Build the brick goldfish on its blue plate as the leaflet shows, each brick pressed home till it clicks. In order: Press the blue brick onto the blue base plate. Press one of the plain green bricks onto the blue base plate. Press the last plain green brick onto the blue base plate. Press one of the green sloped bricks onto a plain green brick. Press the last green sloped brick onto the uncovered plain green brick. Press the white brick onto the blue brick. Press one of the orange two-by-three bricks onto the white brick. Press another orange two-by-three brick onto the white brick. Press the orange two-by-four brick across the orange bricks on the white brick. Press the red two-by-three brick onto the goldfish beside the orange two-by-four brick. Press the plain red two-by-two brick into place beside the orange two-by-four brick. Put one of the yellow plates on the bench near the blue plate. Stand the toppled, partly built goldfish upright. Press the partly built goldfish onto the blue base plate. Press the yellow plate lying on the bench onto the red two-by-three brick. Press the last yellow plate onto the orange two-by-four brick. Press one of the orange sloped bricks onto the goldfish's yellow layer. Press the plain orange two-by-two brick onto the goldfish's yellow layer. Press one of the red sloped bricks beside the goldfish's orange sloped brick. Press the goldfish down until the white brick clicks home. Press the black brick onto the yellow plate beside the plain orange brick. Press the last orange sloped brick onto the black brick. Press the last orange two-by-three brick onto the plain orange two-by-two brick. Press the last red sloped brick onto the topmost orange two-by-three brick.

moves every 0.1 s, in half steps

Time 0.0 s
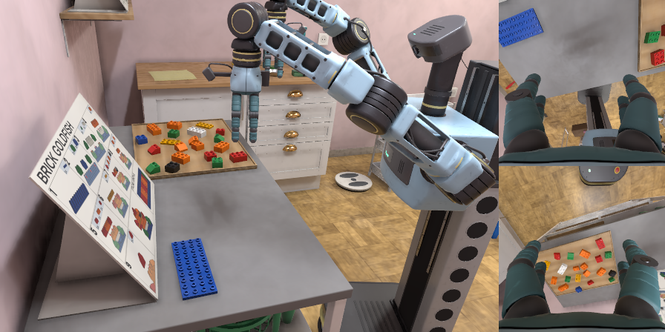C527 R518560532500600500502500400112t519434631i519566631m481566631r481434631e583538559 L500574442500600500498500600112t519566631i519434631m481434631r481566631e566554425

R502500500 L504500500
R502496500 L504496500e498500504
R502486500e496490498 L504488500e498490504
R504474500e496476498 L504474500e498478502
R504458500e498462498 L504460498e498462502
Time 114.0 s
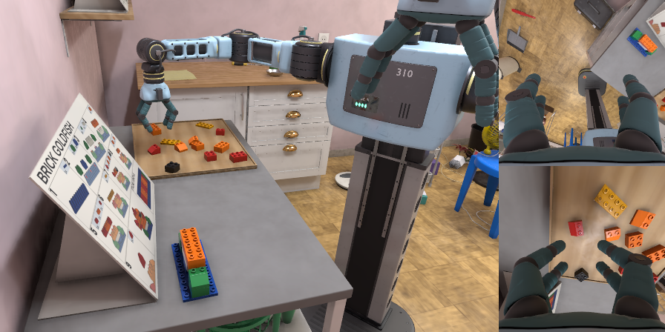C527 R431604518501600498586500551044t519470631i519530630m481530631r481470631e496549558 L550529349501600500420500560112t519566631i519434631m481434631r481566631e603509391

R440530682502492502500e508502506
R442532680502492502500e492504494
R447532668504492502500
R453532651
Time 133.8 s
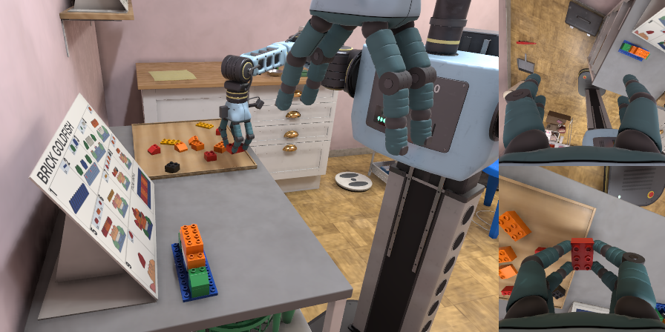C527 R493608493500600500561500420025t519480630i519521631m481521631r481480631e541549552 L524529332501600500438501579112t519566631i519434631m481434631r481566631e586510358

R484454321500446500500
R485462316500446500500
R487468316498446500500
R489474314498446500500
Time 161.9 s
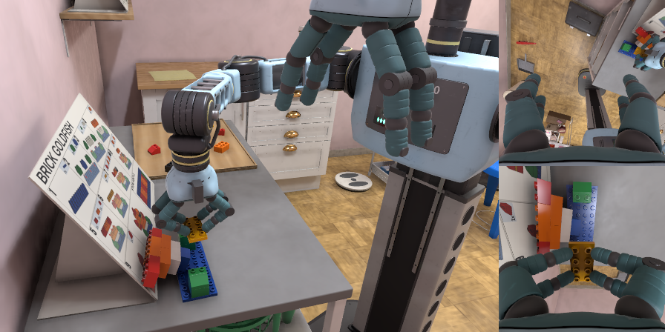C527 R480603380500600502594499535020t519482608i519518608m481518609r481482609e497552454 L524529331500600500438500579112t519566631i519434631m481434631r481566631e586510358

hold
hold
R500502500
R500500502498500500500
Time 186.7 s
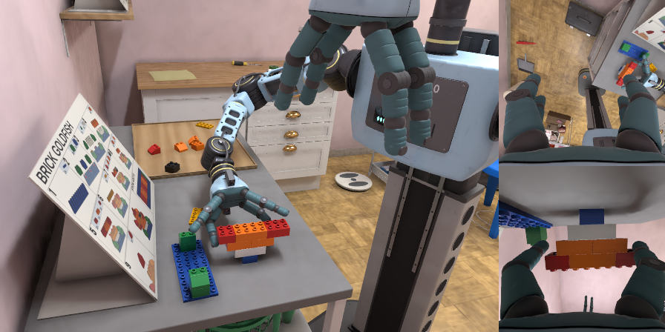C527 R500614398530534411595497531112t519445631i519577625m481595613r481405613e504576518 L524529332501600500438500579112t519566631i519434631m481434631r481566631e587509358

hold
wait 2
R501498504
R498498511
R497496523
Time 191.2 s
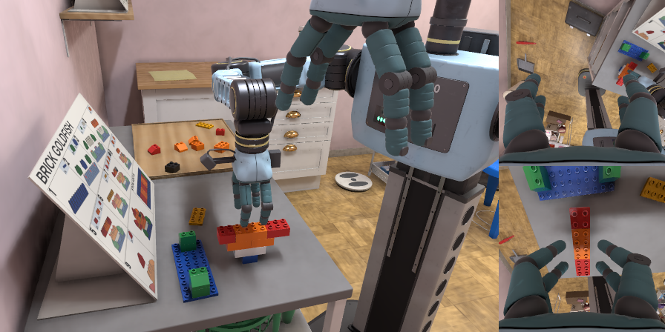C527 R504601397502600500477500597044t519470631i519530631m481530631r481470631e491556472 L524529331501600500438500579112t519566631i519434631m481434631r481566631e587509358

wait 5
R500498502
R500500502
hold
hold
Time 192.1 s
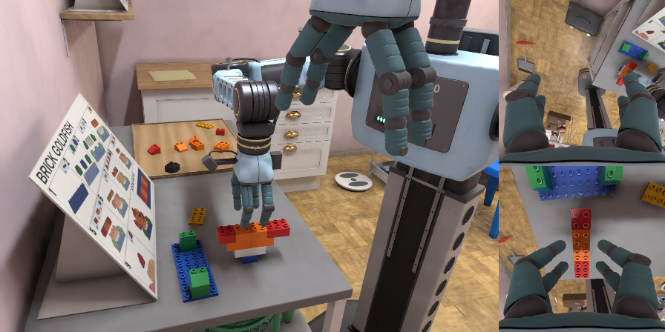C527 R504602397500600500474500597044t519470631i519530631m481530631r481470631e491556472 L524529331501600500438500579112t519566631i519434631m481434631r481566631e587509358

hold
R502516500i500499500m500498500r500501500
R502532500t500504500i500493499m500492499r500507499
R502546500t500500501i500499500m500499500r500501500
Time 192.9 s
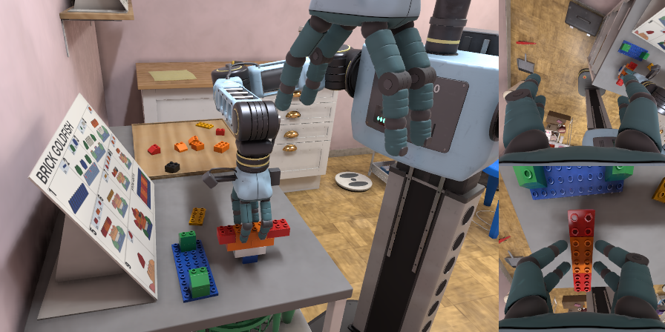C527 R504610397500600500474500597038t519472631i519526631m481526631r481473631e492559472 L524529331501600500438500579112t519566631i519434631m481434631r481566631e587509358

hold
hold
hold
Rt500513499i500488500m500488500r500512500
hold
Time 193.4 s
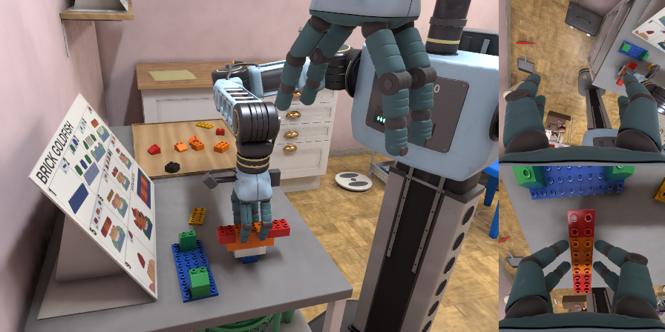C527 R504611397500600500474500597029t519478631i519523631m481523631r481477631e492560472 L524529331501600500438500579112t519566631i519434631m481434631r481566631e587509358

Rt500504500i500498500m500498500r500503500
Rt500505498i500490497m500491497r500509497
Rt500513494i500478490m500478490r500521491
Rt500520490i500468484m500468484r500531485
Rt500520491i500469485m500470485r500529486
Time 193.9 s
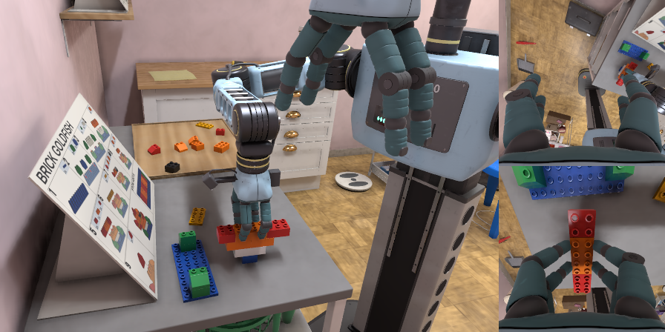C527 R504611397500600500474500597025t519479630i519521631m481521631r481479631e492560472 L524529331501600500438500579112t519566631i519434631m481434631r481566631e587509358

Rt500519492
hold
hold
R498478500500504500500
R495460497500512500500
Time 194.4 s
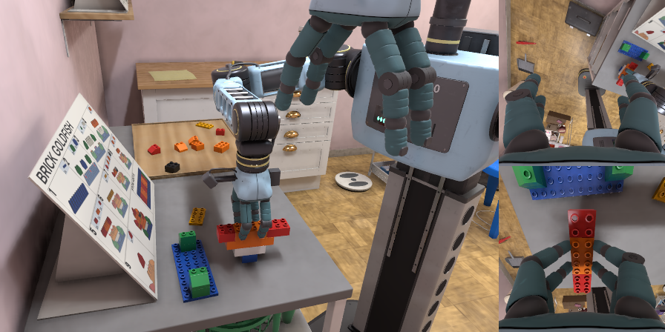C527 R504609397500600500475500597025t519480630i519521631m481521631r481479631e492560472 L524529331501600500438500579112t519566631i519434631m481434631r481566631e587509358

R484450492500534500500
R472454486502556500500
R461466482502576500500
R452474480502586500500
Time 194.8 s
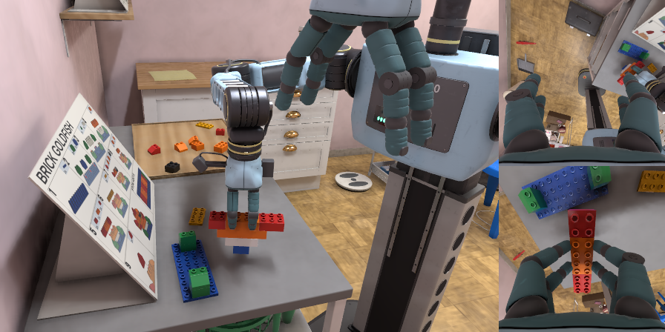C527 R500603395501600501504499600025t519480630i519521631m481521631r481479631e491557470 L524529331500600500438500579112t519566631i519434631m481434631r481566631e587509358

R449482477500590500500
R445488478500592500500
R446494480500592500500
R444496480500592500500
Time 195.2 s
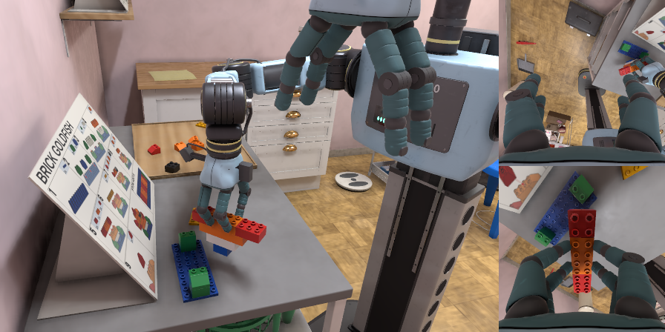C527 R491601391502600501551499586025t519480630i519521631m481521631r481479631e492556467 L524529331501600500438500579112t519566631i519434631m481434631r481566631e587509358

R442500481500592500500
R441504483500592500500
R445510486500584500500
R450514489499574502500
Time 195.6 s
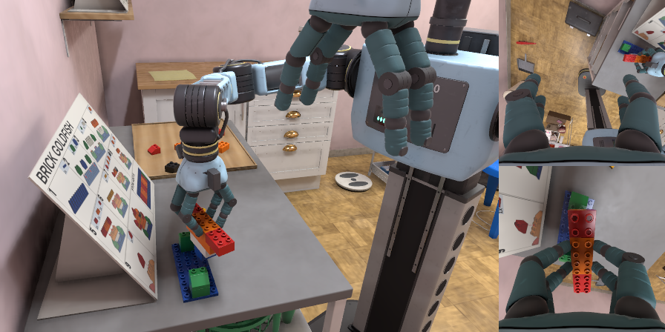C527 R482602388503600500585498553025t519480630i519521631m481521631r481479631e493556464 L524529331501600500438500579112t519566631i519434631m481434631r481566631e587509358

R463520492499556502500
R474522496499540502500
R487524497500524500500
R494522499
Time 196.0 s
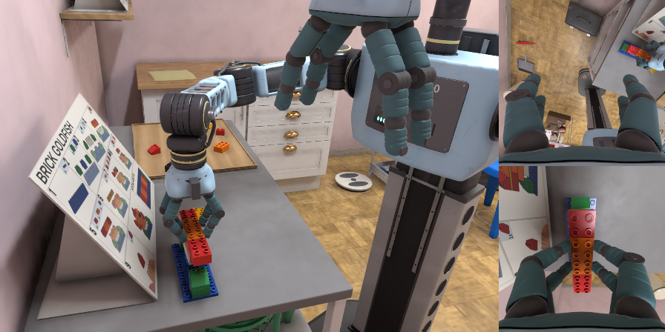C527 R478606387502600499594498534025t519480630i519521631m481521631r481479631e494557462 L524529331501600500438500579112t519566631i519434631m481434631r481566631e587509358

hold
hold
Rt500518493r500529486
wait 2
R502500501499500502500
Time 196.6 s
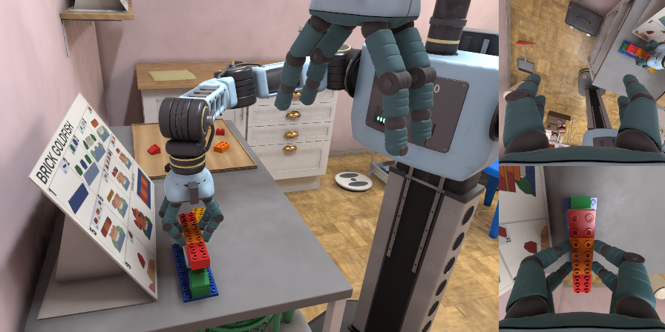C527 R477607387502600499595498533025t519480630i519521631m481521631r481479631e494558462 L524529331501600500438500579112t519566631i519434631m481434631r481566631e587509358

R500502502
hold
R500504502
R502504501
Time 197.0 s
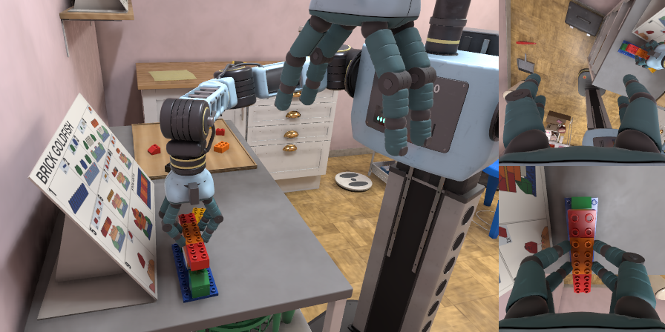C527 R477608387501600499595499533025t519480630i519521631m481521631r481479631e494558463 L524529331501600500438500579112t519566631i519434631m481434631r481566631e587509358

R502506501
hold
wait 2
R502504500
R502506500
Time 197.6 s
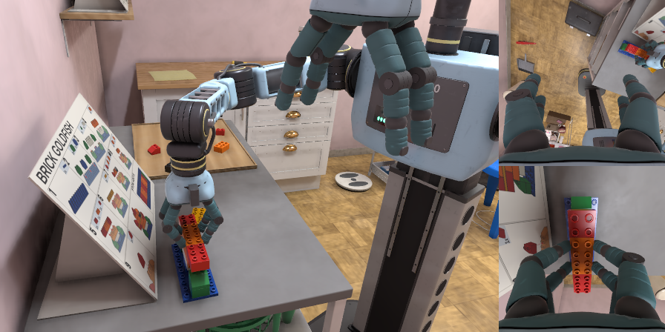C527 R477609387501600499595499533025t519480630i519521631m481521631r481479631e494558463 L524529331500600500438500579112t519566631i519434631m481434631r481566631e587509358

R502514500
R500522500
R500528500
R500528500
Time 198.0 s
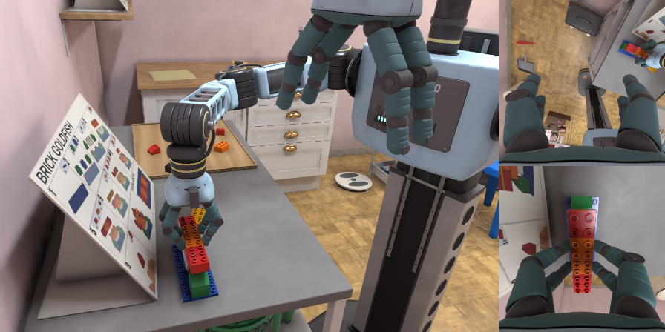C527 R477610387501600498595500532025t519480630i519521630m481521630r481479631e494558462 L525529332500600500438500579112t519566631i519434631m481434631r481566631e587509358

R500528500
R500526500
R500518500
R500508502
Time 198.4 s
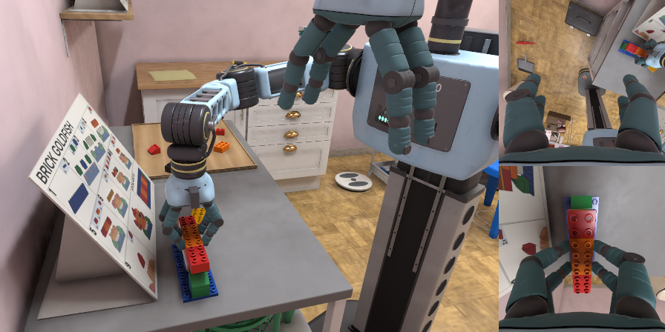C527 R477610387501600498595500532025t519479630i519521630m481520630r481479630e494559462 L525529332500600500438500579112t519566631i519434631m481434631r481566631e587509358

R502504501
R502500501
hold
hold
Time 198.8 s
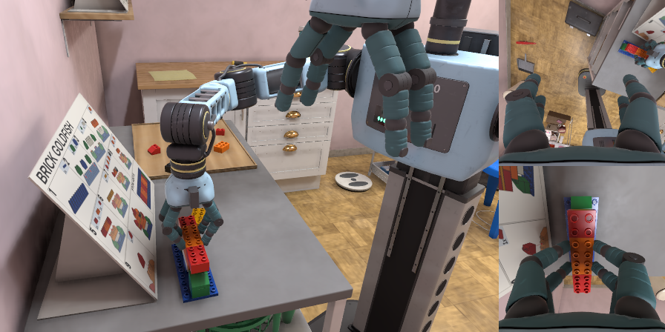C527 R477609387501600499595499532025t519479630i519521630m481521630r481479630e494558462 L524529331501600500438500579112t519566631i519434631m481434631r481566631e587509358

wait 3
R502500501t500510497i500484495m500485495r500516495
Rt500501500i500501500m500501500r500501500
Rt500498500i500502500m500502500r500498500
R502498501t500496500i500504500m500504500r500496500
R502490501t500493500i500506500m500506500r500493500
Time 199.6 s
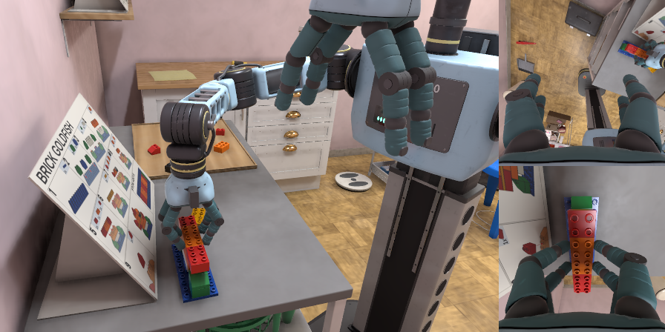C527 R477609387501600499595499533031t519477630i519524631m481524630r481477631e494558462 L524529331501600500438500579112t519566631i519434631m481434631r481566631e587509358

R502478501t500493501i500506500m500506500r500493500
R502460501r500495500
R502450501
R502458501
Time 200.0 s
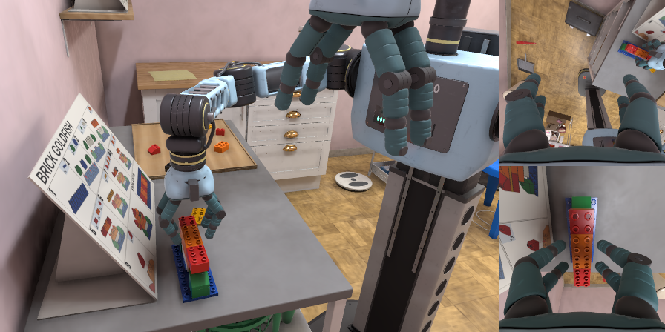C527 R477605387501600498595499532043t519470631i519529631m481529630r481470631e494556462 L524529331501600500438500579112t519566631i519434631m481434631r481566631e587509358

R502474501
hold
hold
hold
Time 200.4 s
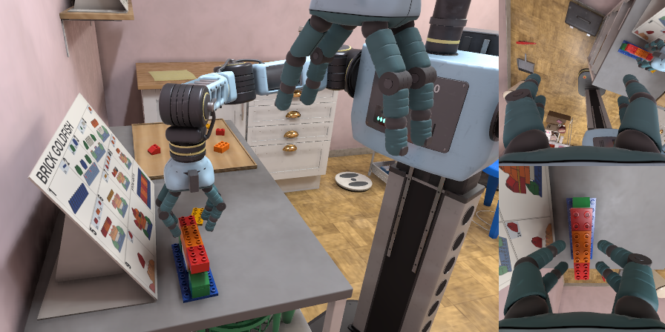C527 R477602387501600499595499532043t519470631i519530631m481529630r481470631e494555462 L524529331501600500438500579112t519566631i519434631m481434631r481566631e587509358

hold
Rt500498501i500502501m500502501r500498501
Rt500489503i500511503m500511503r500489503
Rt500478503i500524503m500524503r500477503
Rt500470499i500531500m500531500r500469500
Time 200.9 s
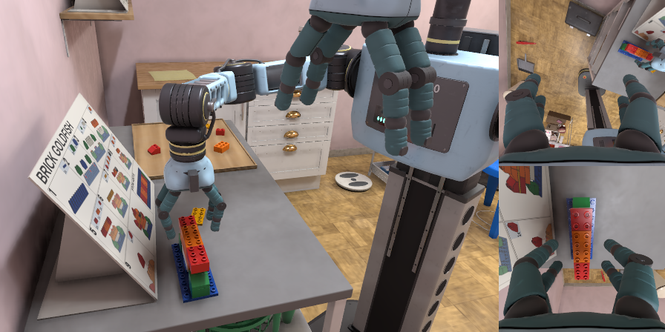C527 R477602387501600499595499532075t519454634i519545634m481544634r481456634e494555462 L524529331501600500438500579112t519566631i519434631m481434631r481566631e587509358

Rt500475497i500527498m500527498r500474498
hold
hold
Rr500497499
hold
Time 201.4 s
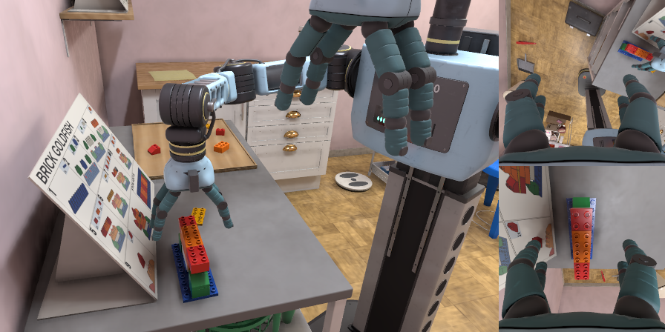C527 R477602387501600499595499532112t519434631i519566632m481566632r481435632e494555462 L524529331501600500438500579112t519566631i519434631m481434631r481566631e587509358

R501494514500502500500t500512500i500488499m500488499r500511499
R499484537500508500500
R496484577500516502500t500511499i500490499m500490499r500510499
R492496621500526502500t500510499i500490499m500489499r500510499
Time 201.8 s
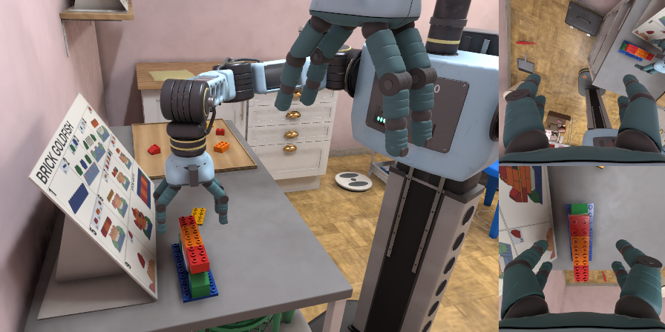C527 R477600391501600499596500529093t519446631i519555631m481555631r481445631e492555467 L524529331501600500438500579112t519566631i519434631m481434631r481566631e587509358

R490518657502534501500t500512497i500488499m500488498r500512499
R488542677502540500500t500513490i500488494m500488493r500512494
R490562675504540499500t500517483i500486487m500485486r500514487
R492580658504536499500t500515484i500483483m500484483r500516483
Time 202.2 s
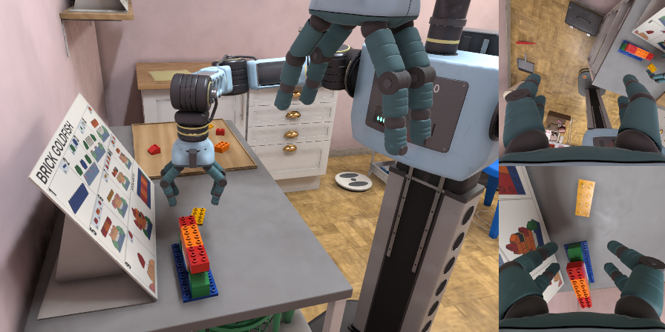C527 R475605415499600498599501511061t518463622i519541626m481540625r481460626e490558491 L524529332501600500438500579112t519566631i519434631m481434631r481566631e587509358

R496584624504528499500t501510489i500486485m500487486r500513485
R499578582t501504496m500495494r500509490
R501560547502510500500t500501498m500497496
Rt500502499i500499499m500498499r500502499
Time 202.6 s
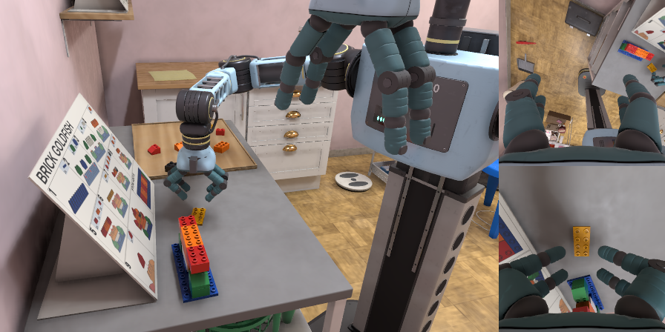C527 R474617431499600500600501499038t519473611i519527612m481528613r481473611e493560506 L524529332501600500438500579112t519566631i519434631m481434631r481566631e587509358

Rt500505498i500494499m500493497r500506499
R503504503t499500500i500500499m500499499r500500499
hold
Rt500497501r500498500
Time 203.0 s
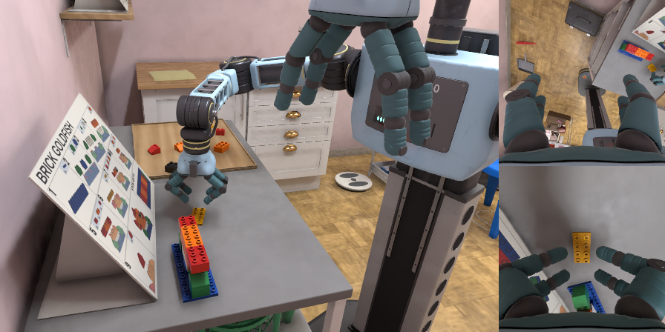C527 R474619432499600500600501498034t518475610i519525611m481525611r481475610e494561507 L524529332501600500438500579112t519566631i519434631m481434631r481566631e587509358

Ri500501500
R502514500
R502542500
R502562501
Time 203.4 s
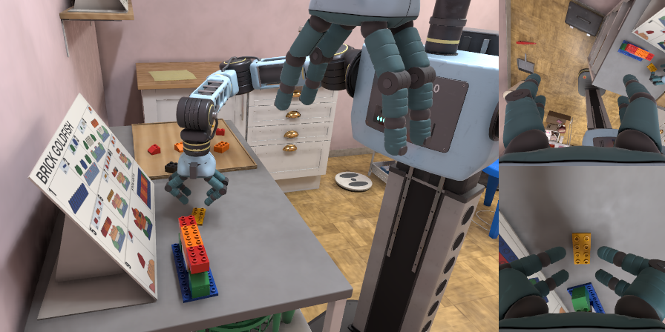C527 R474621432500600500600500498036t519474611i519526611m481526611r481474611e494562506 L524529332501600500438500579112t519566631i519434631m481434631r481566631e587509358

R500568502
R502556501
R502536500
R504520501
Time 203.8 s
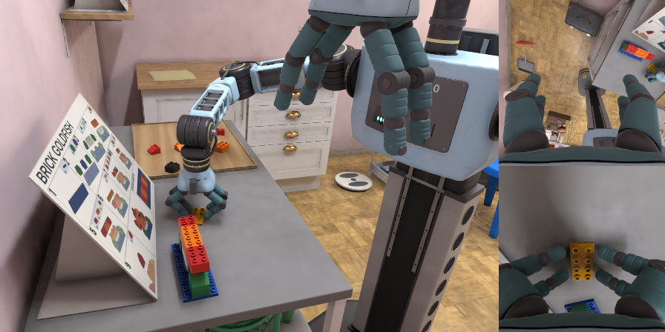C527 R473631433500600500600500498037t519474611i519526611m481526611r481474611e494565506 L524529332501600500438500579112t519566631i519434631m481434631r481566631e587509358

hold
hold
hold
R502500500t500504498i500496498m500496498r500504498
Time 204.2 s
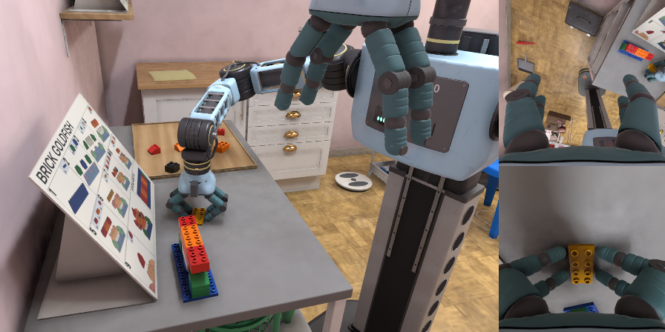C527 R474632433499600500600501498036t519474611i519526611m481526611r481474611e494565506 L524529332501600500438500579112t519566631i519434631m481434631r481566631e587509358

Rt500510498i500489498m500490498r500510498
Rt500510499m500490499r500510499
Rt500505500i500495500m500495500r500505500
Rt500500498i500499498m500499498r500501498
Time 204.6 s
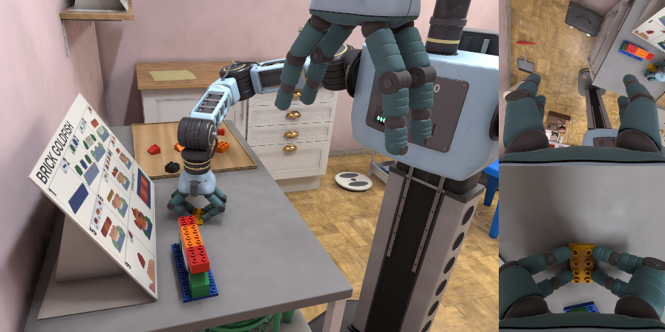C527 R474631432499600500600501498023t519481610i519520610m481520610r481480610e494565506 L524529332500600500438500579112t519566631i519434631m481434631r481566631e587509358

Rt500501497i500497497m500497496r500503496
hold
Rm500497498r500503498
Rt500502500i500497499
Ri500497499m500498500r500503500
Rt500502500i500497499m500497500
Rt500503500i500496499m500496499r500504499
Rt500503499i500495498m500495498r500505498
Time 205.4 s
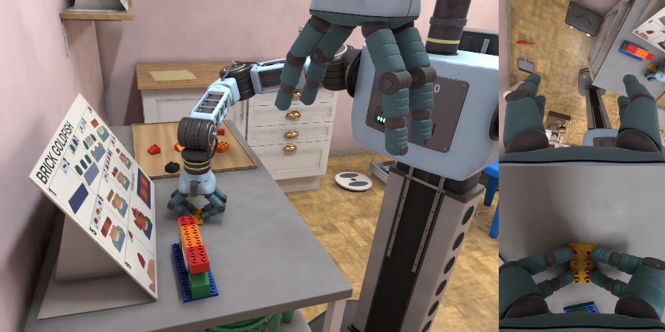C527 R474631432499600500600501498020t519482608i519518608m481518608r481482608e494565506 L524529332501600500438500579112t519566631i519434631m481434631r481566631e587509358

Rt500502500i500497499m500497499r500504499
R502500501r500503499
R502498501
R502494501
R502488501
R502468500
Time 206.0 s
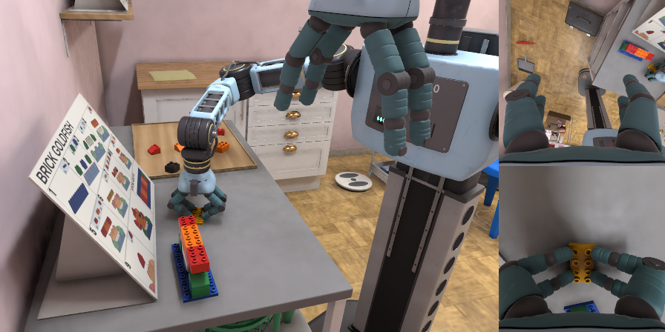C527 R474631433499600500600501498020t519482609i519518608m481518608r481482609e494565506 L524529332501600500438500579112t519566631i519434631m481434631r481566631e587509358

R503444493500498500500t500502498i500496498m500496498r500504497e493478496
R505414470500494500500t500504498i500494497m500494497r500506497
R509394444500490500500
R513390408500484500500
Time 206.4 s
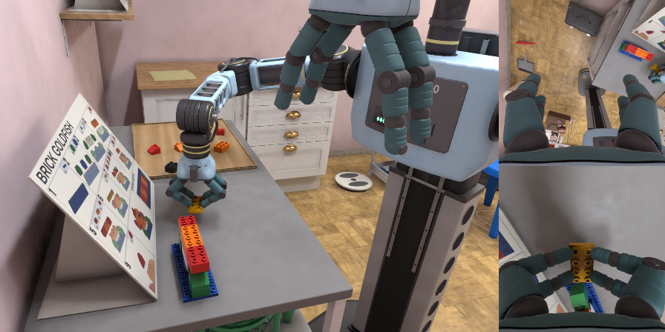C527 R474618428499600500600501501020t519482608i519518608m481518608r481482609e493561504 L524529332501600500438500579112t519566631i519434631m481434631r481566631e587509358

R517396381500480500500
R522412357502476500500
R525430344500472500500
R525446338500470500500
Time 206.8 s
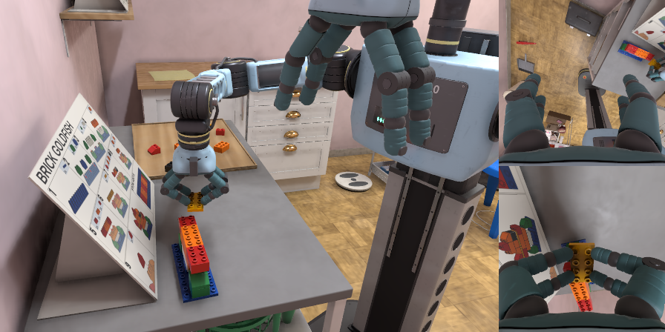C527 R476605406500600500599500514020t519482608i519518608m481518608r481482609e490558485 L524529331501600500438500579112t519566631i519434631m481434631r481566631e587510358

R525462338498470500500
R524478348498472500500
R522494367499476502500
R517508399499482502500
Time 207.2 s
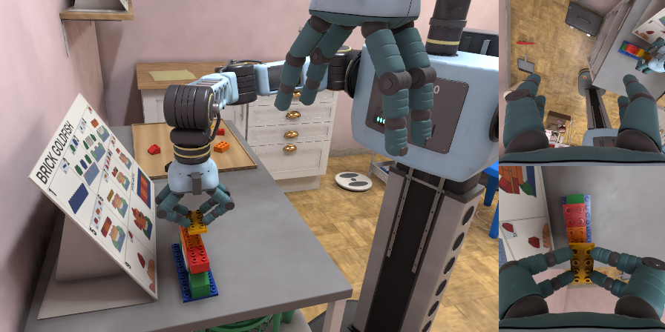C527 R480602383501600501596499528020t519482608i519518608m481518608r481482609e494555460 L524529331500600500438500579112t519566631i519434631m481434631r481566631e587509358

R513518431499488502500
R507516461
hold
hold
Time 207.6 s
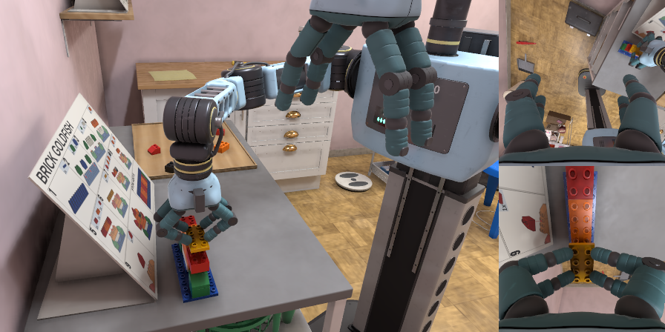C527 R481604377501600501595499532019t519482608i519518608m481518608r481482609e499555451 L524529331500600500438500579112t519566631i519434631m481434631r481566631e587509358

hold
hold
hold
R501512504500500502500
R501524504501500504500
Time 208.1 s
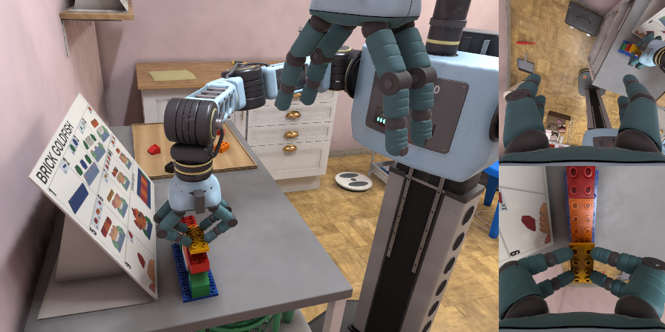C527 R481605376500600500595500532020t519482608i519518608m481518608r481482609e499555451 L524529331500600500438500579112t519566631i519434631m481434631r481566631e587509358

R501530504
R501528504
R500522502498500500500
R502514501
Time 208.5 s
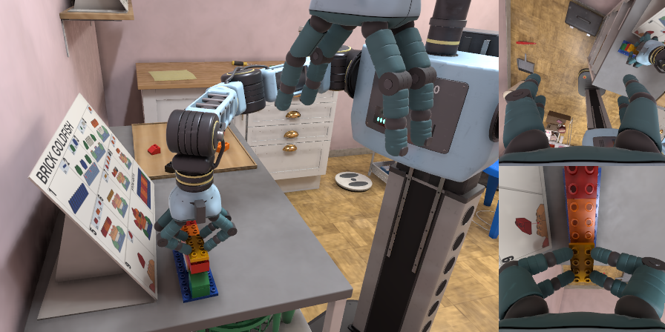C527 R480609377499600500595501532020t519482609i519518608m481518608r481482609e499557451 L524529331501600500438500579112t519566631i519434631m481434631r481566631e587509358

R502508501496500499500
hold
hold
hold
hold
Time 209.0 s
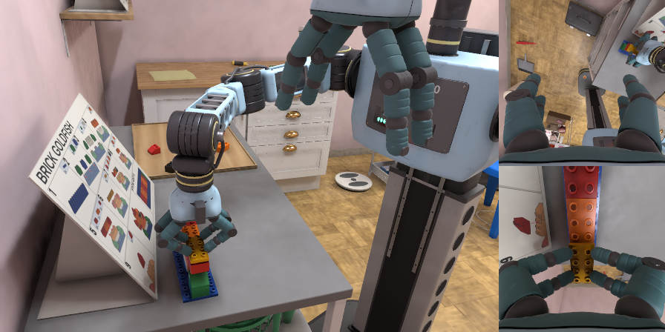C527 R481610377499600499595501532020t519482609i519518608m481518608r481482609e499557452 L524529331500600500438500579112t519566631i519434631m481434631r481566631e587509358

R501506506495500497500
R500512508489500496500
R498518511486500495500
R497524513
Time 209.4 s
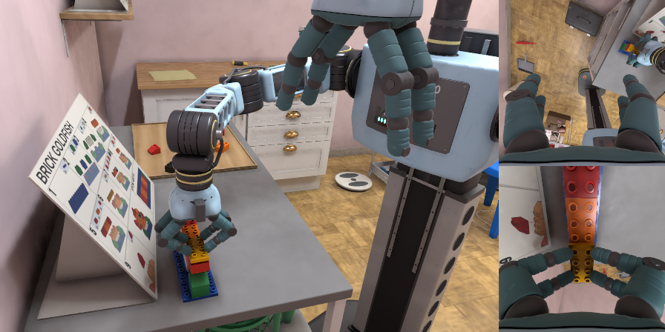C527 R481610377501600494595501532020t519482609i519518608m481518608r481482609e497558455 L524529331500600500438500579112t519566631i519434631m481434631r481566631e587509358

R495528515
R495530515502500500500
R493532514506500501500
R493534514511500502500
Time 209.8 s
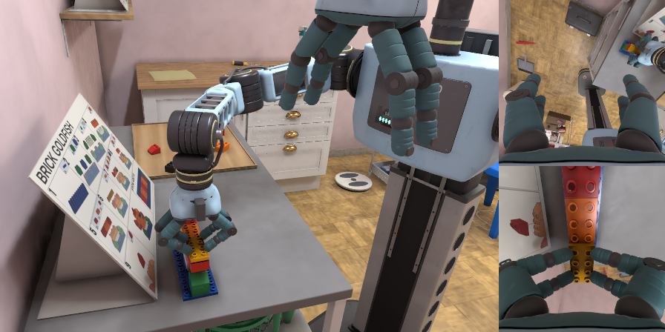C527 R481611378500600494595502532020t519482607i519518607m481518607r481482608e497559456 L525529331500600500438500579112t519566631i519434631m481434631r481566631e587510358

R493534514
R495532514508502500500
R495522512506502501500
R498512509
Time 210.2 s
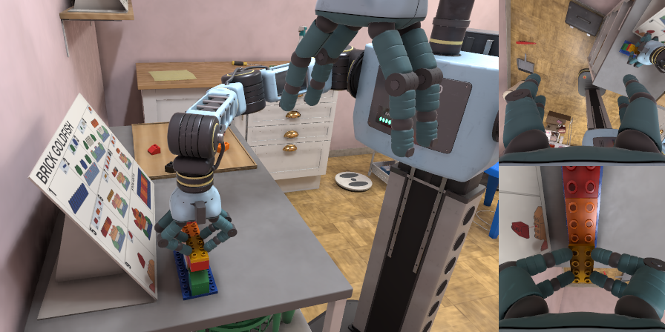C527 R480611378499600499595502532020t519482607i519518607m481518607r481482608e498558454 L525529331500600500438500579112t519566631i519434631m481434631r481566631e586510358

R499504504504500499500
R500498502504500499500
hold
hold
